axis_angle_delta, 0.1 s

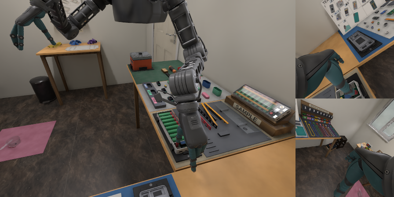R 529 -36 313, 0 0 -100, 100 0 0, 96, tips 15 -12 123, 21 106 124, 4 106 125, -13 107 122. L 367 603 45, -3 -4 -100, -52 -86 5, 62, tips 15 5 124, 15 -99 126, 6 -44 74, -10 -40 66. Base. Camera 659 715 431, -61 -58 -53, -69 73 0

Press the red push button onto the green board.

right position: 0.0 0.0 0.0
left position: 0.0 0.0 0.0; rotation: -0.45 -0.86 -0.26 0.2; gripper: 6.2; thumb: 0.0 0.0 0.1; index: 0.0 0.0 0.0; middle: 0.0 0.0 0.0; ring: 0.0 0.0 -0.1
base: 0.0 0.0 0.0
